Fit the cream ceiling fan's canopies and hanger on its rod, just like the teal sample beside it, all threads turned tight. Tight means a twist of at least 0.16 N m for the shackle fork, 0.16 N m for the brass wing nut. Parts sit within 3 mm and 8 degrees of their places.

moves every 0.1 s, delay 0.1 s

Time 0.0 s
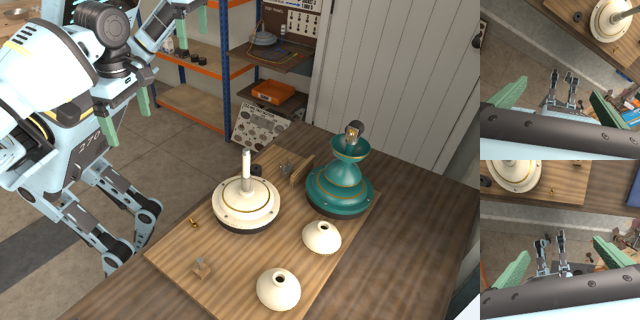C540 R441598394501600500466501406110e393571339 L470576463500600500467500406110e461558530

hold
R500498500e504503499 L500498500
R499492500e513508498 L499492500e498492500
R499485500e518507498 L499485500e496485500
R500479500500500499500e516500501 L499479500500500499500e495480500
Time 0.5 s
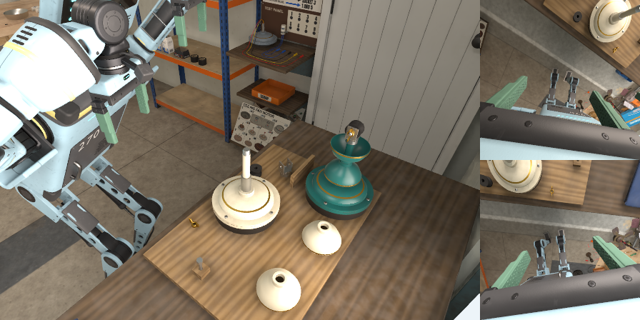C540 R441594394501600500466501406110e398573339 L469573463500600500467500406110e460555530

R500474501e509489503 L499474501e495478498
R499475501e502481504 L499474501e495478498
R499478500e498479503 L499477500e496479500
R500478500499500500500e497478503 L500478500e496478500
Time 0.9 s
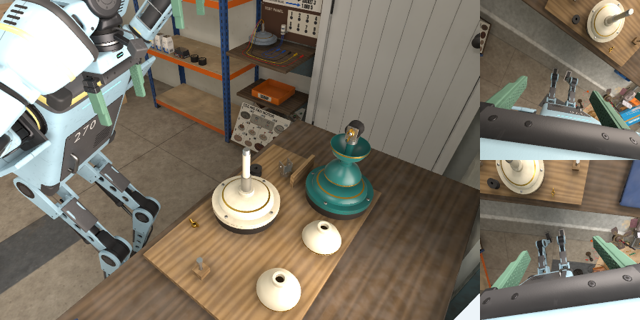C540 R441583394502600500466501406110e399567340 L469562463501600500467500406110e458545529

R500478500e497477503 L500478500e496478500
R499479500e497479502 L499479501e496479501
R499479500e496480501 L499480500500500499500e497479501
R500477500e496478502 L500478500e496478500
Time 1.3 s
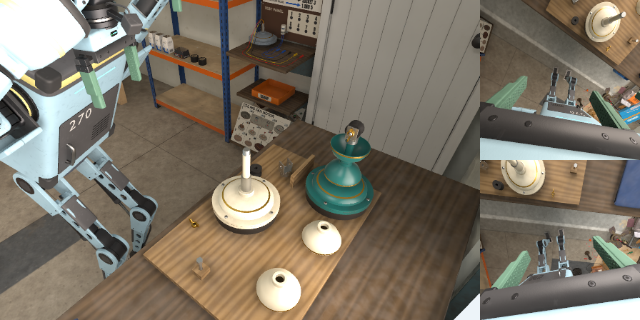C540 R441574394502600500466500406110e398557341 L469552463501600500467500406110e456535529

R500477500e496477503 L500477500e495478500
R500480500e496480503 L500479500e496479500
R501483500e496482502 L501483500e497480500
R502488499e495483502 L502488499500500501500e497482502
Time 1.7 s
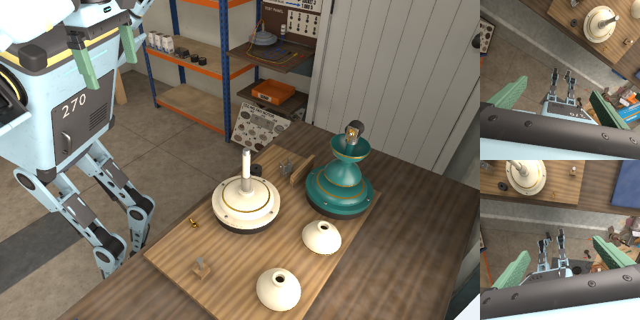C540 R441565394502600500466500406110e396548342 L469543463501600500467501406110e454526529

R503496499501500501500e497490501 L504496499e499489501
R502502499 L504502499500500501500
hold
R500498500
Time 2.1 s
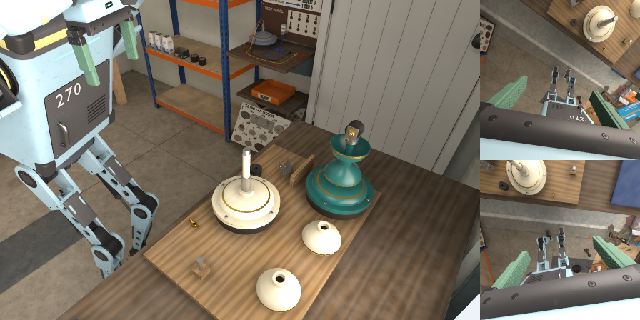C540 R442565393501600501466501406110e395546342 L470543463499600500467500406110e454524529

hold
hold
B503500497
B512499489
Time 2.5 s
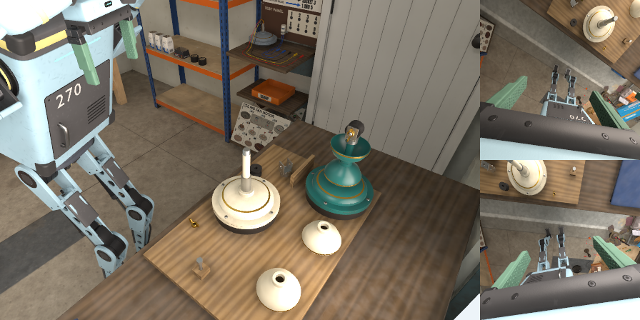C540 R441564393501600501466501406110e395545342 L470542463500600500467500406110e455524529

B525497476
B539495463
B550493453
B557492447
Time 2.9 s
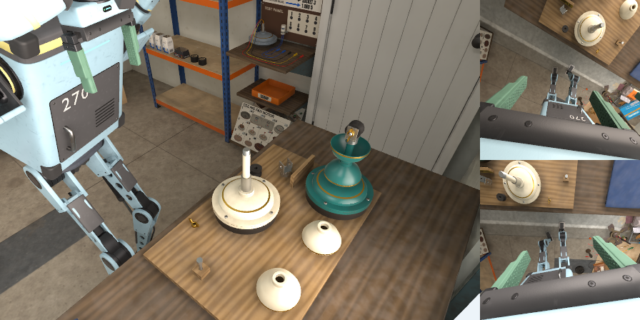C540 R447564379501600500457501410110e396545332 L482542445500600500457500410110e474524512

B560492444
B558492445
B553492450
B545493458
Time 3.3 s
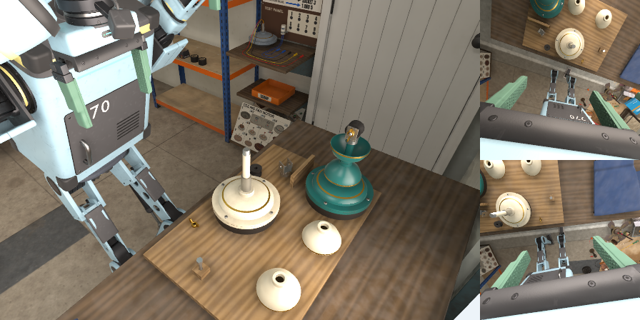C540 R455564353501600500442501418110e396545316 L500543412500600500443500418110e502524481

B534495468
B520498480
hold
hold
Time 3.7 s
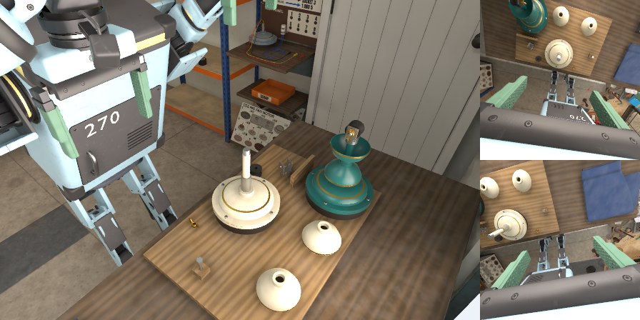C540 R456564342501600501437501422110e395545310 L506543398500600501438500422110e512524466

hold
hold
hold
hold
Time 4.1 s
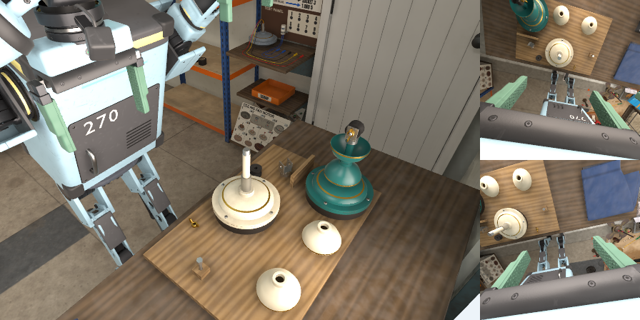C540 R455564343501600500437501422110e394545310 L504542399500600500438500422110e511524467

hold
hold
hold
hold
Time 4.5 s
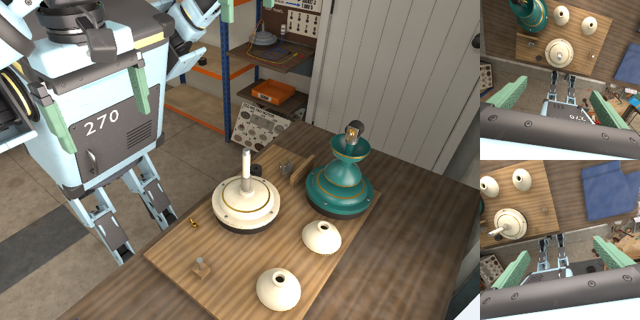C540 R455564343501600500437501422110e395545310 L504542400500600500438500422110e511523467

L505510498500496500460
L509521496500491500460
L514534494500486500460
L518542492500483500460
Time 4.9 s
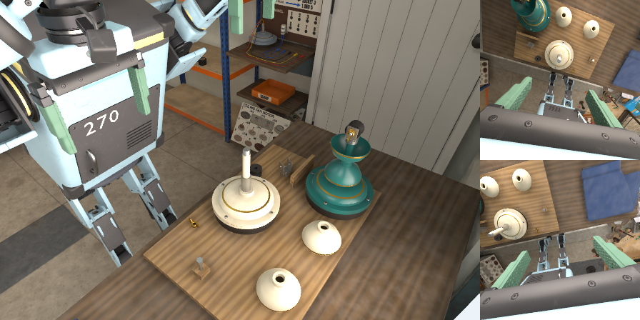C540 R455564343501600500437501422110e395545310 L508551398500600500448500415080e515527468

L521548491500481500470e514517504
R501501500500502500460 L521548490500481500500e512516503
R506508500498510499460e497493503 L520548490500481500500e512517500
R513517500496521498460e494484506 L521548491500481500500e511517498
